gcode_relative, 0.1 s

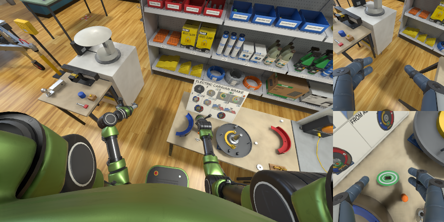R 544 -246 873, 28 -41 -87, -82 -58 0, 86, tips 0 -52 146, 12 51 147, -12 51 147. L 497 321 1106, 72 26 -64, 34 -94 0, 69, tips 0 44 145, 12 -43 146, -12 -42 146. Base. Camera 99 9 1791, 49 6 -87, 12 -99 0

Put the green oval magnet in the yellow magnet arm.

T1 G91 G1 X0.0 Y0.0 Z0.0 A0.0 B0.0 C0.0 S86.5
T2 G91 G1 X0.0 Y0.0 Z0.0 A0.0 B0.0 C0.0 S69.5
